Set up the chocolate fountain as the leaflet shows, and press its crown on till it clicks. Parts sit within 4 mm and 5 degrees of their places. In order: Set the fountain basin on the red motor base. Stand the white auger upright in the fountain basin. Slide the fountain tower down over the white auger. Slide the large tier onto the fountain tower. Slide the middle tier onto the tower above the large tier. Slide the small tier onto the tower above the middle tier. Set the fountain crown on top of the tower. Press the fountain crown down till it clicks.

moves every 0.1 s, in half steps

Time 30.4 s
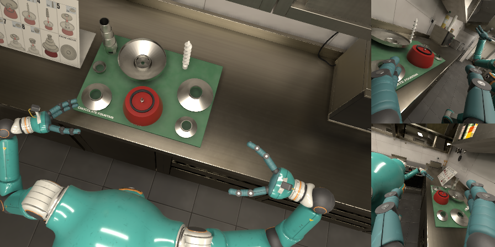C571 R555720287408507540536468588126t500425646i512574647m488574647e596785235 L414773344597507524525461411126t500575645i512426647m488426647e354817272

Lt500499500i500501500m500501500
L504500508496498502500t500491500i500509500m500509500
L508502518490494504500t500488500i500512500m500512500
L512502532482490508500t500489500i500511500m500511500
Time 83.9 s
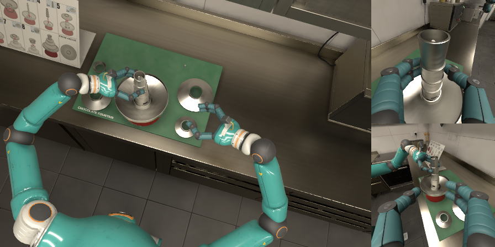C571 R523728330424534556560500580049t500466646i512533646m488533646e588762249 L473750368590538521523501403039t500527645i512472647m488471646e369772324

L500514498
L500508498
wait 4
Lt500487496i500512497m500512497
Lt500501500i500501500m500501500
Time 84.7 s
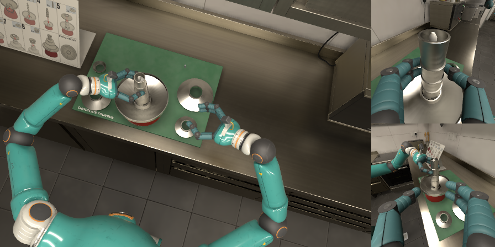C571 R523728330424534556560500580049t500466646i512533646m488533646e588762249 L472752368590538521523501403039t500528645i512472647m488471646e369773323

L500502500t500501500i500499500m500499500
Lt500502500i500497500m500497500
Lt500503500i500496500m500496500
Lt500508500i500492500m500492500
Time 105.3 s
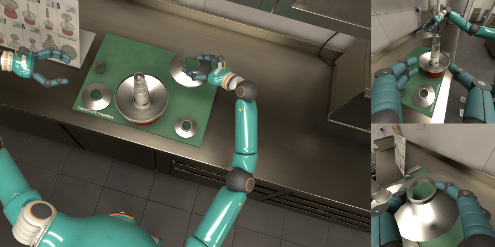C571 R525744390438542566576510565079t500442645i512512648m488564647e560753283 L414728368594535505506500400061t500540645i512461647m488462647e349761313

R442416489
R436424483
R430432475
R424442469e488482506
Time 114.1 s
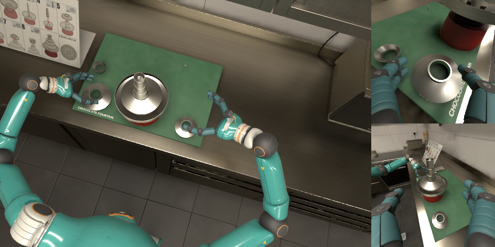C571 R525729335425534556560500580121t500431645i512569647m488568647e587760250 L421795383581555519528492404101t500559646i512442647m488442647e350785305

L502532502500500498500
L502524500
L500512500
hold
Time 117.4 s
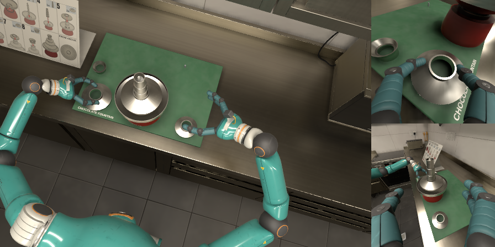C571 R525729335425534556560500580121t500431645i512569647m488568647e587760250 L421799384582554519528492404074t500554645i512479647m488447646e350788304

Li500506500
Li500506500
Li500506500
Li500506500
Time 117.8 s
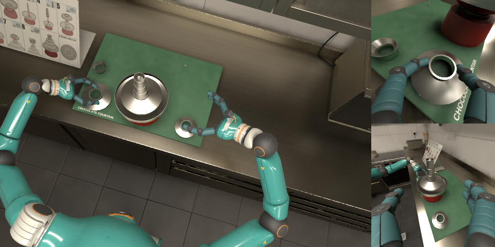C571 R525729335425534556560500580121t500431645i512569647m488568647e587760250 L421799384582554519528492404071t500554645i512485647m488447646e350788304

Li500506500
Lt500492500i500503498m500503500
Lt500488500i500505497m500506500
Lt500485500i500507497m500509501
Li500509497
hold
Lm500510500
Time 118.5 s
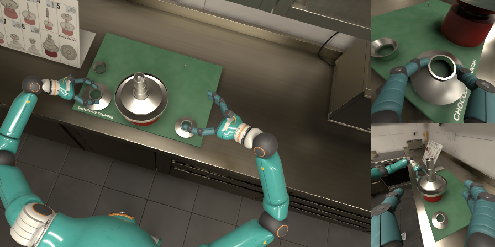C571 R525729335425534556560500580121t500431645i512569647m488568647e587760250 L422799384582554519528492404067t500550645i512485647m488447647e350788304

hold
hold
L500486500
L500468500
R500498500 L500450502
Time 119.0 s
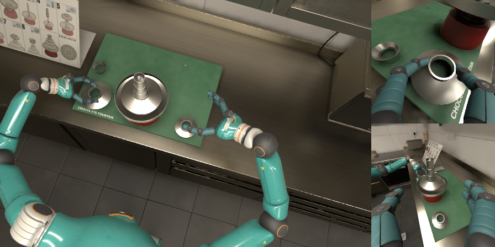C571 R525729335425534556560500580121t500431645i512569647m488568647e587760250 L422795384582554519528492404067t500550645i512485647m488448646e350786305

L502442502
L502448500
L502460500
L500480500
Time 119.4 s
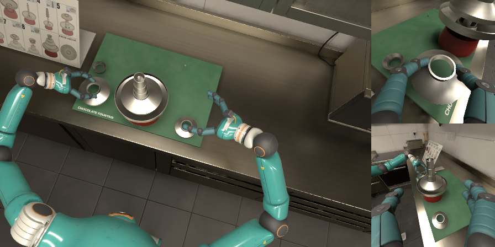C571 R525729335425534556560500580121t500431645i512569647m488568647e587760250 L422785384582554519528492404067t500550645i512485647m488448646e350781307

hold
hold
L500498500
L500496500
L502476498
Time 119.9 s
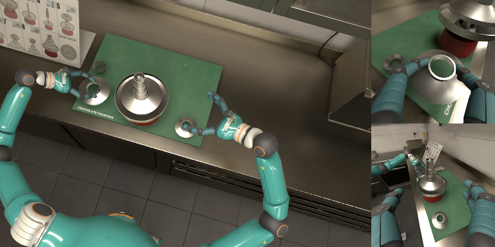C571 R525729335425534556560500580121t500431645i512569647m488568647e587760250 L422784384582554519528492404067t500550645i512485647m488448646e350781307

L504454496
L506428488e502472514
L510410480
L510400474500500502500
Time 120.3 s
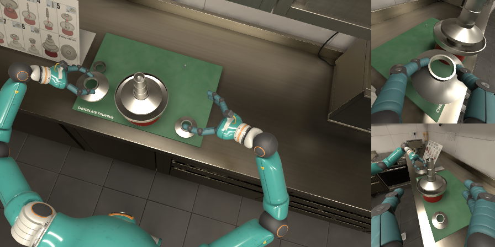C571 R525729335425534556560500580121t500431645i512569647m488568647e587760250 L424767380582554519528492404067t500550645i512485647m488448646e350775310

L512398468
L514398466
L518400464
L528400466500500500500
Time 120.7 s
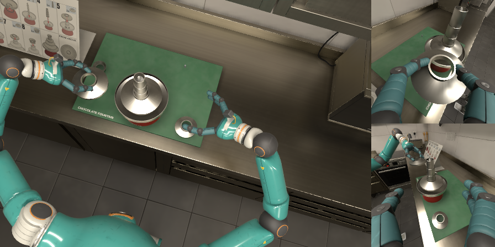C571 R525729335425534556560500580121t500431645i512569647m488568647e587760250 L428745372581555519528492404066t500550645i512485647m488448646e349763313

L538404471500500502500
L550408477
L564416481
L580432489
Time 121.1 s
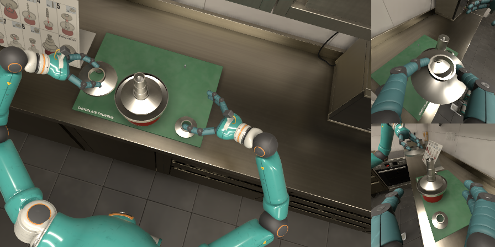C571 R525729335425534556560500580121t500431645i512569647m488568647e587760250 L440726367581556519528492404066t500550645i512485647m488448646e357751320

L592444499500500500500
L600464507
L600482513
L590502515502500500500
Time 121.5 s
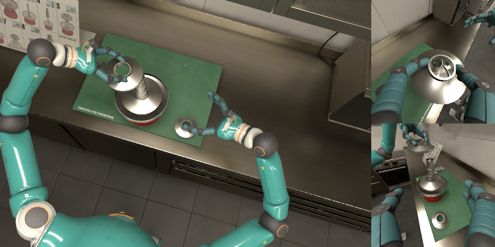C571 R525729335425534556560500580121t500431645i512569647m488568647e587760250 L461720370581556518528492404066t500550645i512485647m488448646e375744328

L572516515
L550528513500500500500
L528532508
L510520502
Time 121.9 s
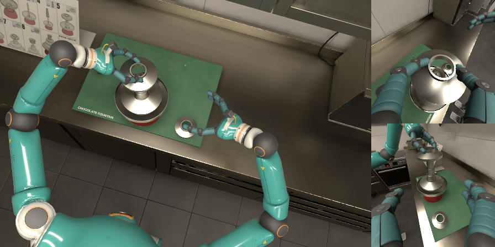C571 R525729335425534556560500580121t500431645i512569647m488568647e587760250 L471726372580557518528492404066t500550645i512485647m488448646e382745331

L502506500
hold
hold
hold
L498518500
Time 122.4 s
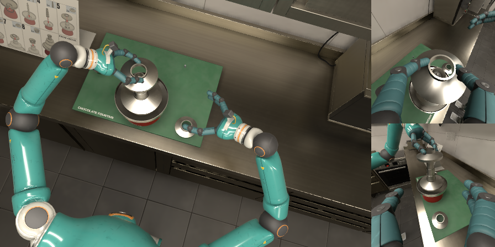C571 R525729335425534556560500580121t500431645i512569647m488568647e587760250 L471726372580556519528492404066t500550645i512485647m488448646e382746331

L496540500500500498500
L496558500
L498564498
L500556498
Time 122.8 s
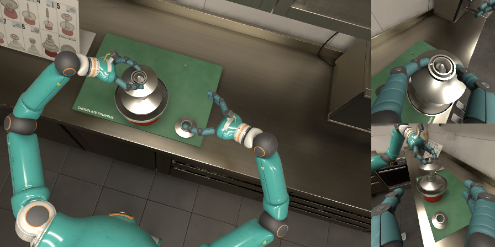C571 R525729335425534556560500580121t500431645i512569647m488568647e587760250 L471739372581556519528492404066t500550645i512485647m488448646e378754329

L500542498
L500522500
L500508500
Li500508497
hold
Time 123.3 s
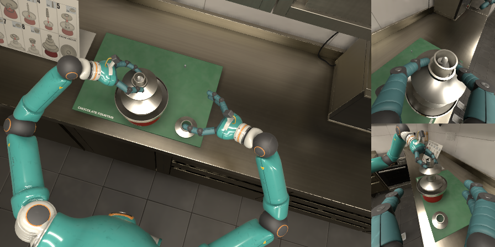C571 R525729335425534556560500580121t500431645i512569647m488568647e587760250 L471743372581556519528492404066t500550645i512485647m488448646e376757329

hold
L502510500
L502524500
L500534500
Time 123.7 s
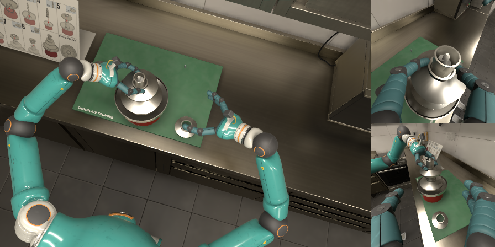C571 R525729335425534556560500580121t500431645i512569647m488568647e587760250 L471747372581556519528492404066t500550645i512485647m488448646e375759328

L500534500
L500530500
L500524498
L500520498
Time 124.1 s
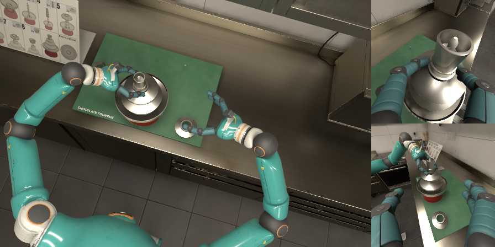C571 R525729335425534556560500580121t500431645i512569647m488568647e587760250 L471753372581556519528492404066t500550645i512485647m488448646e374763327

L498518500
L500512500
hold
hold
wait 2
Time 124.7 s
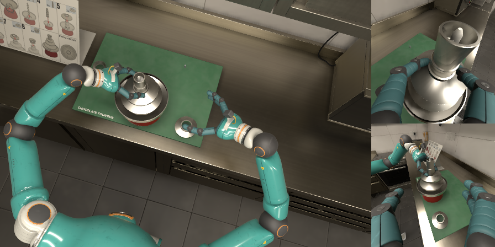C571 R525729335425534556560500580121t500431645i512569647m488568647e587760250 L471755372581556519528492404068t500551645i512485647m488446647e373764327

Lt500494500i500504499m500504500
Lt500499500i500501500m500500501
Lt500502500i500498500m500499500
Lt500503500i500497500m500497500
L500502500t500504500i500496500m500496500
Lt500507500i500489500m500493500
Lt500516499i500474499m500487500
Li500468499m500491500
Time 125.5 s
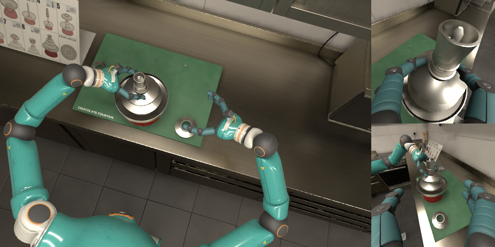C571 R525729335425534556560500580121t500431645i512569647m488568647e587760250 L471755372581556519528492404086t500560645i512473648m488439647e373764327

Lt500505500i500470499m500497500
Lt500496501m500504500
Lt500492501m500506500
Lt500492501m500506500
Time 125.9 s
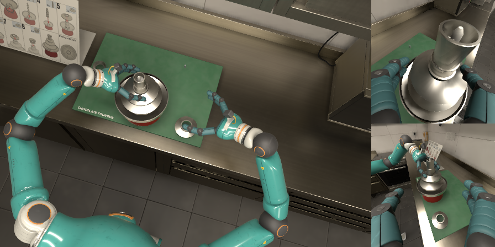C571 R525729335425534556560500580121t500431645i512569647m488568647e587760250 L471755372581556519528492404103t500561646i512444647m488439647e373764327

Lt500495500m500506500
Lm500504500
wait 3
R500520504498500498500t500510500i500492500m500492500 L488486498e494500498
R500542508494502496500t500513500i500488500m500489500 L476474496t500501500i500499500m500499500e490494498
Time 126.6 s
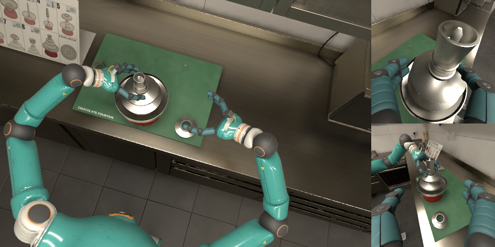C571 R525730335425535556560500580117t500432646i512567647m488567647e587760250 L470754372581556519528492404097t500557646i512444647m488443647e373764327

R500564512492502492500t500512500i500489500m500489500 L470468494
R500578514490502490500t500507500i500489500m500489500 L468464494
R498592516488502490500t500504500i500491500m500491500 L458458493502504496500i500499500
R498594516488504490500t500504500i500496500m500496500 L444458493504508492500
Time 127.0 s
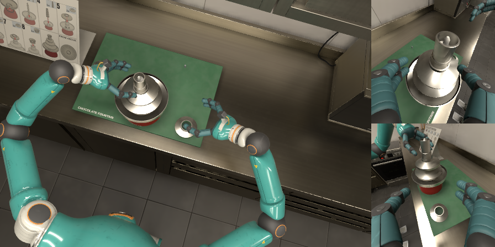C571 R525747339428544555561502579091t500445646i512553647m488553647e587765249 L462746370581555518527492404098t500558646i512443647m488443647e368761325

R498598518488504488500t500505500i500496500m500497500 L426460495504510490500
R500594518488504488500t500505501i500493500m500493500 L414464497504510488500
R500594518488504490500t500499500i500498500m500498500 L408468499506510488500
R500594518488504490500t500503500i500496500m500496500 L406472501506512488500
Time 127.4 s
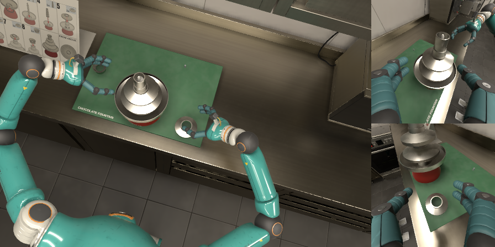C571 R525769343434554552564504577081t500449646i512547647m488547647e586771249 L444738369587547514519495402099t500558646i512443647m488443647e358761319

R500588516488502490500t500519498i500487499m500487499 L404476501506512488500
R500580514490502490500t500501500i500502500m500502500 L404478501504512488500
R500564512492502492500 L410478501504510488500
R500544508494502494500m500508500 L418478501504510490500
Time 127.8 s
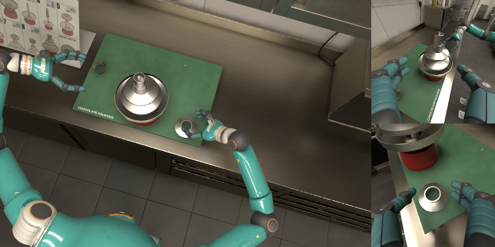C571 R525787346439563549566505575074t500454646i512545647m488545647e584775250 L424732369592538509510498401099t500558646i512443647m488443647e350762314

R500520504 L438482499504508494500
L460488499502506496500
L480494500
R500500500
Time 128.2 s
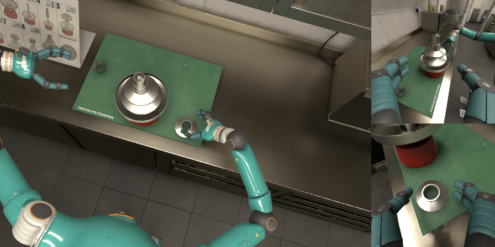C571 R525789346440564548566505575082t500450646i512549647m488549647e583776251 L414729368594534505505500400099t500558646i512443647m488443647e349761313

hold
hold
hold
R498516504
R496534506
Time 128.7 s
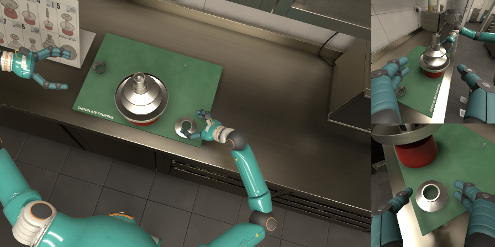C571 R525791347440564548566505575082t500450646i512549647m488549647e583776251 L414729368594535505505500400099t500558646i512443647m488443647e349761313

R494540508 L500500500
R496536506
R498532504 L500500500500500498500
R500524502500502500500 L500500500
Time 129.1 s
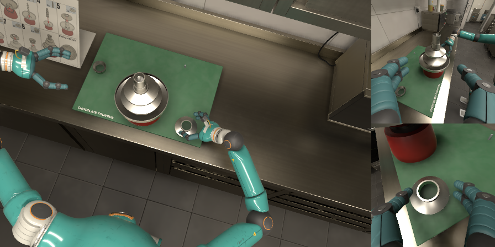C571 R524799348440564548566505575082t500450646i512549647m488549647e582780251 L414729368594534505505500400099t500558646i512443647m488443647e349761313

R500512500
hold
hold
Rt500505500i500497500m500496500
Ri500496500m500495500
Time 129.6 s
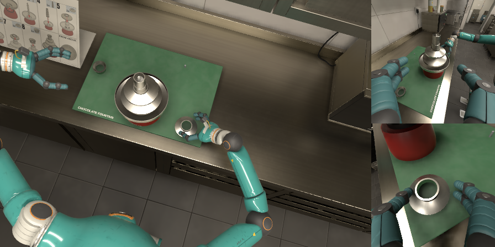C571 R524800348441564549567505574081t500450646i512549647m488548647e582781250 L414729368594534505505500400099t500558646i512443647m488443647e349761313

Ri500496500
Ri500496500m500495500
Ri500496500m500495500
Rt500501500i500495500m500495500
Rt500502500i500495500m500495500
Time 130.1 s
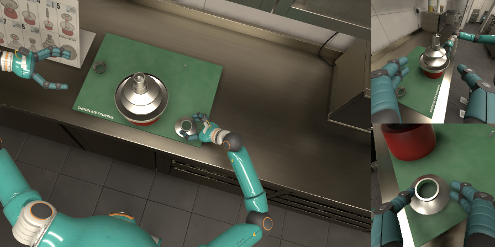C571 R524800348441564549567505574070t500455646i512542647m488541647e582781250 L414729368594534505505500400099t500558646i512443647m488443647e349761313

Rt500503500i500495500m500500499
Rt500504500i500495500m500501500
Rt500499500i500495500
Ri500495499
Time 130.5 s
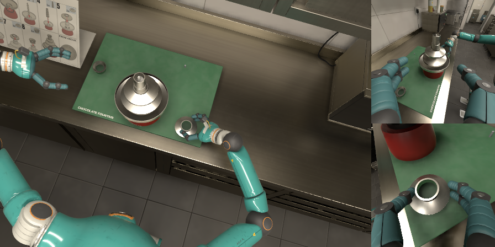C571 R524800348441564549567505574066t500456646i512536647m488542647e582781250 L414729368594534505505500400099t500558646i512443647m488443647e349761313

Ri500495500
Ri500495500
Ri500495500
Ri500495500
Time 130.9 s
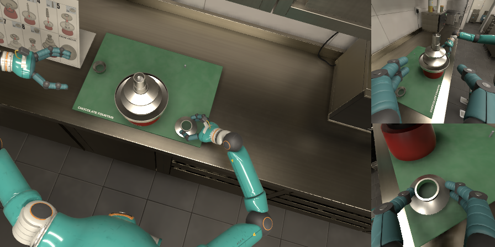C571 R524800348441564549567505574065t500455646i512531647m488542647e582781250 L414729368594534505505500400099t500558646i512443647m488443647e349761313

Ri500495500
Ri500495500
Ri500495500
Ri500495500
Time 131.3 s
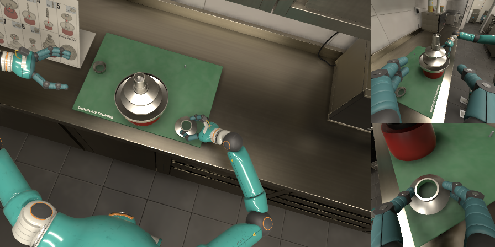C571 R524800348441564549567505574062t500455646i512525647m488542647e582781250 L414729368594534505505500400099t500558646i512443647m488443647e349761313

Ri500495500
Ri500495500
Ri500495500
Ri500495500
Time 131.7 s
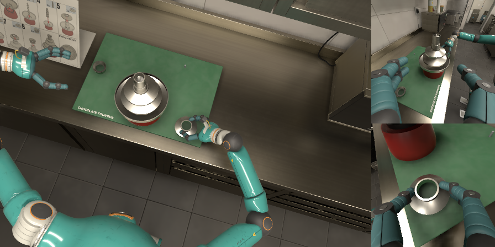C571 R524800348441564549567505574059t500455646i512519647m488542647e582781250 L414729368594534505505500400099t500558646i512443647m488443647e349761313

Ri500495500
Ri500495500
Rt500502499i500498499m500498500
Rt500506499i500497498m500495499
Rt500510499i500494497m500492499
hold
Rt500511500i500491498m500492500
Rt500510499
Rt500510499
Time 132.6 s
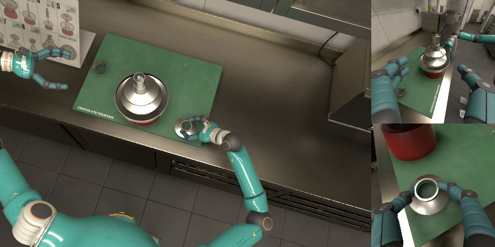C571 R524800348441564549567505574054t500457645i512516647m488539647e582781250 L414729368594534505505500400099t500558646i512443647m488443647e349761313

Rm500492499
R500498500
R500486500
R500468500
R496454500t500511499i500490497m500493500
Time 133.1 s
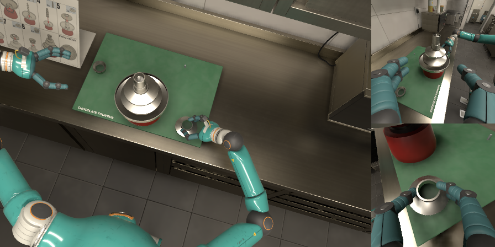C571 R524797348441564549567505574047t500460645i512515647m488533646e582779251 L414729368594534505505500400099t500558646i512443647m488443647e349761313

R494444500t500510499i500489497m500494500
R494448498t500510499i500488496
R494460496t500510498i500486495m500495499
R496480498500498500500t500511499i500484495
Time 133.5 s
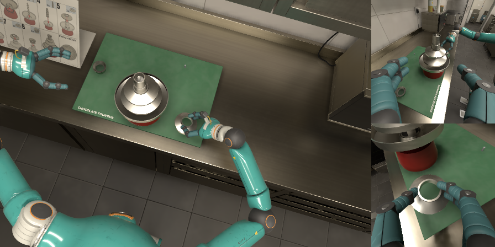C571 R523787348441564549567505574043t500462645i512516648m488529646e583774253 L414729368594534505505500400099t500558646i512443647m488443647e349761313

hold
Ri500486496m500498500
hold
hold
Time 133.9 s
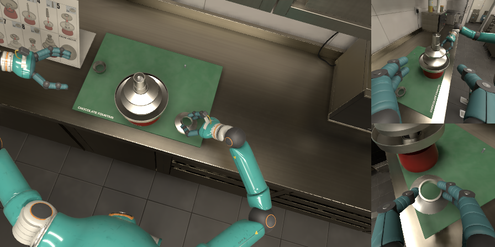C571 R523786348440564548566505575040t500464645i512516649m488526645e583774253 L414729368594534505505500400099t500558646i512443647m488443647e349761313

Rt500504499i500497497m500505501
Rt500493500i500517499m500515501
Rt500486500i500528498m500521501
Rt500485500i500531498m500518500
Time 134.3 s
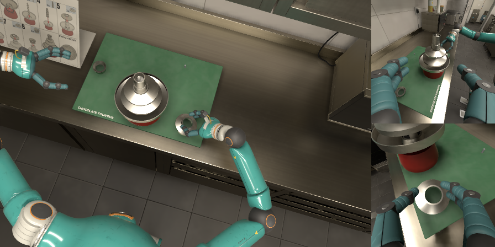C571 R523786348440564548566505575057t500459645i512528648m488538647e583774253 L414729368594534505505500400099t500558646i512443647m488443647e349761313

Ri500521498m500511500
Rt500496500
hold
hold
hold
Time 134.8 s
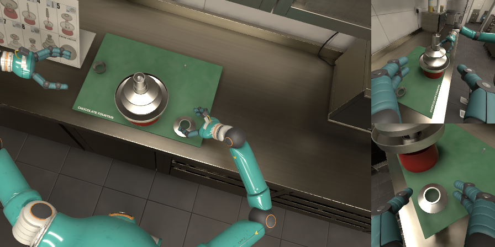C571 R523786348440564548566505575082t500450645i512549647m488549647e583774253 L414729368594534505505500400099t500558646i512443647m488443647e349761313

R502508500
R506514500
R506518500500502500500
R504514502
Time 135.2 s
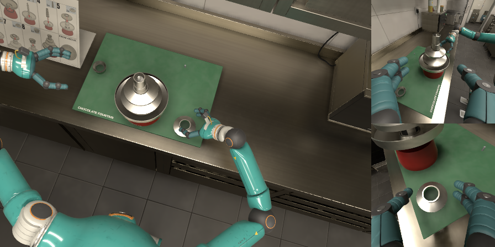C571 R524788348440564549566505575082t500450645i512549646m488549647e583775252 L414729368594534505505500400099t500558646i512443647m488443647e349761313

R502508502
R502502500
hold
hold
hold
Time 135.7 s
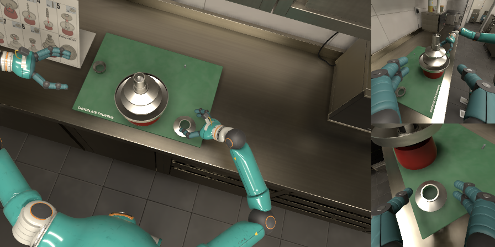C571 R524789348441564549567505574082t500450645i512549646m488549647e583776252 L414729368594534505505500400099t500558646i512443647m488443647e349761313

R496516504
R494534506502500500500
R494540504
R496538504
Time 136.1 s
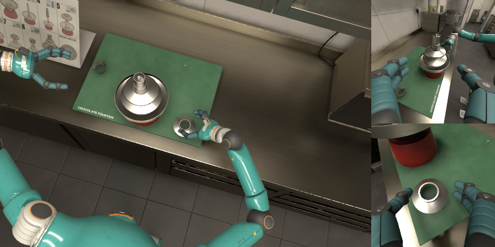C571 R523795349441564549567505575082t500450645i512549646m488549647e582779252 L414729368594534505505500400099t500558646i512443647m488443647e349761313

R496530504
R498524500
hold
hold
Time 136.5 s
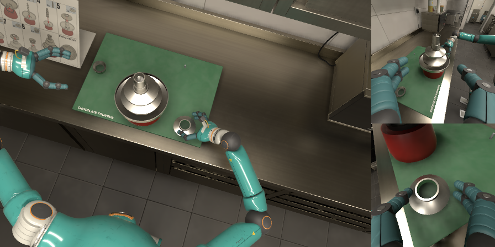C571 R523800349441564549567505574082t500450645i512549646m488549647e581781251 L414729368594534505505500400099t500558646i512443647m488443647e349761313

R500500500t500505500i500496500m500496500
Rt500506500i500495500m500495500
Ri500495500
Ri500495500m500495500
Ri500495500m500495500
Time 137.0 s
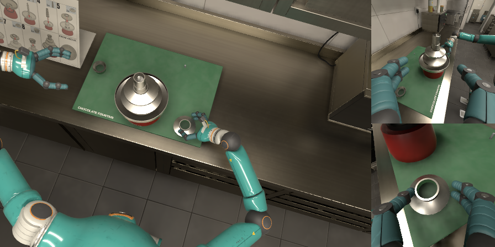C571 R523800349441564549567504574072t500455645i512544646m488544647e581781251 L414729368594534505505500400099t500558646i512443647m488443647e349761313

Rt500501500i500495500m500495500
Rt500504500i500495500m500495500
Rt500505500i500495500m500500499
Rt500500499i500495500m500501500
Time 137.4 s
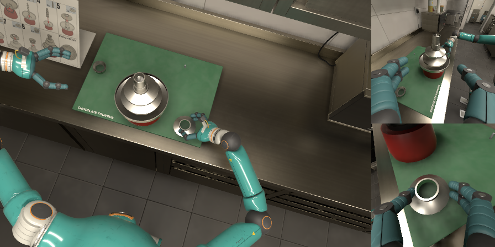C571 R523800349441564549567504574065t500457646i512538646m488541646e581781251 L414729368594534505505500400099t500558646i512443647m488443647e349761313

Rt500499500i500495500
Ri500495500
Ri500495500
Ri500495500
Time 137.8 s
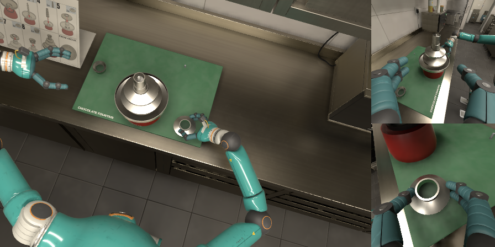C571 R523800349441564549567504574064t500456645i512532647m488542647e581781251 L414729368594534505505500400099t500558646i512443647m488443647e349761313

Ri500495500
Ri500495500
Ri500495500
Ri500495500
